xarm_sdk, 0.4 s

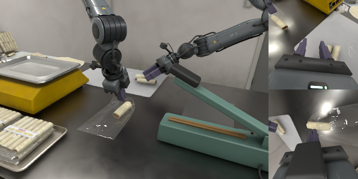R 438 -40 72, -43 4 -90, 89 -10 -43, 2. L 207 0 77, 36 -76 -54, -90 -43 -1, 45. Base. Camera 1076 209 433, -86 -27 -43, -30 95 1
right.set_servo_cartesian([437.5, -40.2, 71.7, -154.2, 0.4, 83.7])
right.set_gripper_position(14)
left.set_servo_cartesian([207.2, -0.1, 76.9, -179.2, -57.6, -65.5])
left.set_gripper_position(404)
base.move(0.0, 0.0, 0.0)

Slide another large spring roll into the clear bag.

right.set_servo_cartesian([437.2, -40.5, 71.6, -154.2, 0.4, 83.7])
right.set_gripper_position(0)
left.set_servo_cartesian([166.7, 4.7, 70.3, -180.2, -57.3, -81.5])
